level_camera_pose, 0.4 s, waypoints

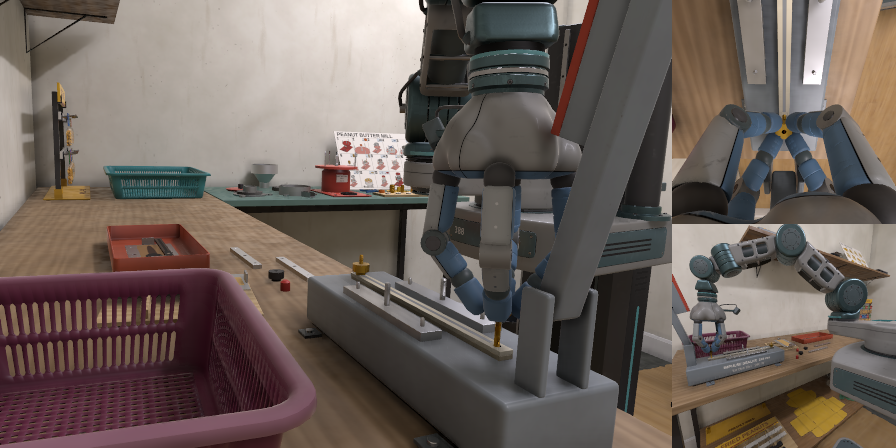R 136 120 436, 2 100 -6, 93 -4 -35, 13, tips 0 -16 157, 16 0 157, 0 16 157, -16 0 157. Camera 230, 1 15 99, 100 -3 0
R534530359502600494593496465013t500500500i500500500m500500500r500500500

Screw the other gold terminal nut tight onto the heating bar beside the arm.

R534533359503600494593495463000t500511495i484500491m500483491r515500492
